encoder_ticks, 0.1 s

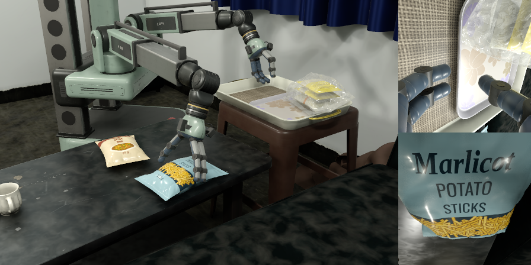R joints 47 89 271 -26 -82 -8, 462 -772 465, -23 -38 -89, 80 -60 5, 126, tips 0 -83 141, 12 86 141, -12 85 141. L joints -31 98 172 10 -59 165, 663 -246 581, 46 -45 -77, 54 -54 64, 30, tips 0 24 145, 12 -23 146, -12 -23 146. Torso joints 181. Camera 739 -1762 1020, -20 89 -40, 98 21 -2
2586,3066,271,1755,1111,1957,126,0,-83,141,12,86,141,-12,85,141,1691,3158,172,2161,1380,3920,30,0,24,145,12,-23,146,-12,-23,146,181

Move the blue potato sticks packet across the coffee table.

2585,3045,271,1760,1127,1973,126,0,-83,141,12,85,141,-12,85,141,1691,3158,172,2161,1381,3920,31,0,24,145,12,-23,146,-12,-23,146,181
